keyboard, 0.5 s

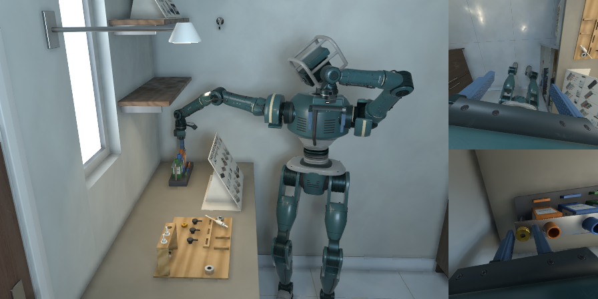R -262 753 2149, 1 100 0, 5 0 -100, 36. L 395 422 1425, 0 100 0, -94 0 33, 110. Base. Camera 1683, 0 34 94, 100 1 0

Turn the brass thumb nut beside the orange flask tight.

R> s1 q24
